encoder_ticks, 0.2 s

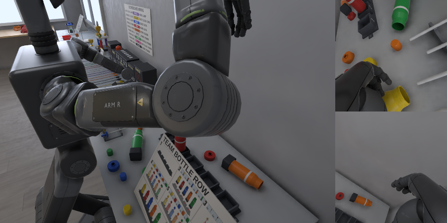R joints 120 57 -59 102 -88 115 -135, 366 -291 632, 0 0 -100, 100 0 0, 96, tips 15 -12 123, 21 106 124, 4 106 125, -13 107 122, -28 104 102. L joints 61 75 -97 98 104 -44 -67, 335 365 62, -4 19 -98, -22 96 19, 41, tips 15 -8 125, 15 -84 126, 6 -44 74, -10 -40 66, -22 -39 60. Torso joints 391. Base. Camera 33 -664 732, 39 73 -56, 88 -48 -1
3416,2692,1372,3214,1045,3356,515,96,15,-12,123,21,106,124,4,106,125,-13,107,122,-28,104,102,2747,2897,949,3166,3235,1553,1286,41,15,-8,125,15,-84,126,6,-44,74,-10,-40,66,-22,-39,60,391,0,0,2048

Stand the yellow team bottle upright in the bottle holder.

3416,2692,1373,3214,1045,3356,515,96,15,-12,123,21,106,124,4,106,125,-13,107,122,-28,104,102,2717,2873,946,3133,3242,1582,1262,36,15,-11,125,15,-80,126,6,-44,73,-10,-41,65,-22,-39,60,391,0,0,2048
